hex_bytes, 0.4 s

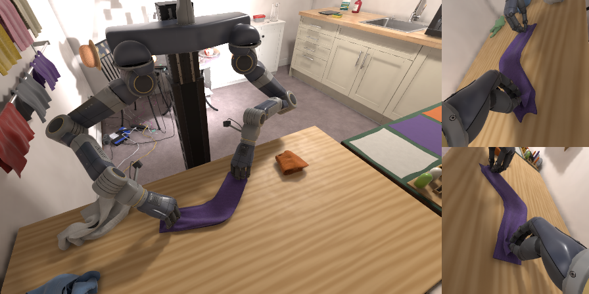R -193 645 362, 4 100 0, 100 -4 -5, 0, tips 16 42 123, 21 56 125, 4 55 124, -12 51 122, -28 53 109. L 50 644 545, -1 100 -3, 42 4 91, 0, tips 15 -42 123, 22 -55 125, 4 -54 124, -13 -50 122, -27 -52 109. Base. Camera 1449, -2 67 74, 100 3 0

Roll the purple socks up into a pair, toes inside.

8437DE812800800800FE8800800800800800800800800800800800800800800800822836816800800800FF8800800800800800800800800800800800800800800800800800800
